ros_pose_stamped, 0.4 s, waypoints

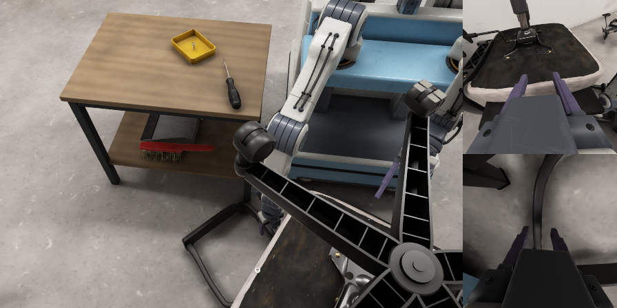R 574 -302 55, 0 0 -100, 56 -83 0, 44. L 679 -39 526, 79 -45 -42, -49 -87 0, 50. Camera 1136 -346 1288, -58 -9 -81, -14 99 -1
right_pose: {position: {x: 0.5738, y: -0.3022, z: 0.0552}, orientation: {x: -0.956, y: -0.292, z: 0.000, w: 0.002}}
right_gripper: {position: 0.0438}
left_pose: {position: {x: 0.6787, y: -0.0385, z: 0.5264}, orientation: {x: 0.814, y: -0.214, z: 0.523, w: 0.137}}
left_gripper: {position: 0.0500}

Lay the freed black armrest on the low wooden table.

right_pose: {position: {x: 0.5779, y: -0.2927, z: 0.0328}, orientation: {x: -0.943, y: -0.332, z: 0.000, w: 0.002}}
left_pose: {position: {x: 0.6789, y: -0.0386, z: 0.5264}, orientation: {x: 0.813, y: -0.215, z: 0.523, w: 0.138}}
